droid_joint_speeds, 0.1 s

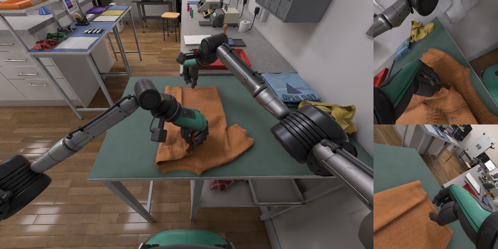R joints 68 8 -45 58 41 -66 4, 678 -17 954, 3 1 -100, 88 48 3, 24, tips 15 28 124, 21 66 125, 4 66 125, -13 67 122, -28 69 109. L joints 48 32 -52 114 68 -73 -18, 393 -25 928, 0 -4 -100, -15 99 -4, 4, tips 15 -37 125, 21 -56 125, 4 -56 126, -13 -56 122, -27 -58 110. Torso joints 276. Base. Head 0 44. Camera 121 0 1327, 65 0 -76, 0 -100 0

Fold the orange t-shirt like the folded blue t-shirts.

[0.00, 0.00, 0.00, 0.00, 0.00, 0.00, 0.00, 0.75, 0.000, 0.000, 0.000, 0.000, 0.000, 0.000, 0.000, 0.000, 0.000, 0.000, 0.000, 0.000, 0.000, 0.000, 0.000, 0.02, -0.12, -0.07, -0.07, -0.09, 0.01, 0.05, 0.96, 0.000, 0.000, 0.000, 0.000, 0.000, 0.000, 0.000, 0.000, 0.000, 0.000, 0.000, 0.000, 0.000, 0.000, 0.000, 0.000, 0.000, 0.000, 0.00, 0.00, 0.00]
